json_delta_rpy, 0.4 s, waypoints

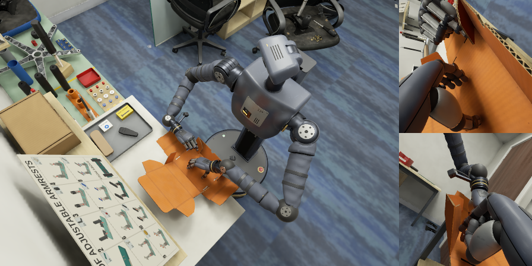R 339 -126 774, 2 77 -64, 2 64 77, 0, tips 21 44 81, 17 50 125, 6 44 74, -10 40 67, -22 38 59. L 417 -31 759, 43 -3 -90, 3 100 -2, 66, tips 15 -6 124, 21 -87 125, 4 -87 125, -12 -88 121, -28 -89 109. Base. Camera 763 205 2015, -36 -28 -89, -71 70 7

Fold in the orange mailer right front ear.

{"right": {"position": {"x": 14.5, "y": -28.1, "z": 20.0}, "rotation": {"roll": 0.0, "pitch": 0.1, "yaw": -0.1}, "thumb": {"thumb_x": 0.4, "thumb_y": 0.0, "thumb_z": 0.3}, "index": {"index_x": 0.0, "index_y": 0.4, "index_z": 1.0}, "middle": {"middle_x": -0.2, "middle_y": -0.3, "middle_z": 0.5}, "ring": {"ring_x": 0.0, "ring_y": -0.3, "ring_z": -0.1}, "little": {"little_x": 0.1, "little_y": 0.0, "little_z": 0.7}}, "left": {"position": {"x": -1.1, "y": 0.4, "z": -9.0}, "rotation": {"roll": 1.5, "pitch": 0.4, "yaw": -0.1}, "grip": 0.71, "thumb": {"thumb_x": -0.2, "thumb_y": 0.0, "thumb_z": 0.0}, "index": {"index_x": 4.9, "index_y": -3.1, "index_z": 0.6}, "middle": {"middle_x": 0.1, "middle_y": 1.1, "middle_z": 0.1}, "ring": {"ring_x": 0.1, "ring_y": 0.2, "ring_z": 0.0}, "little": {"little_x": 0.1, "little_y": 0.0, "little_z": 0.0}}}
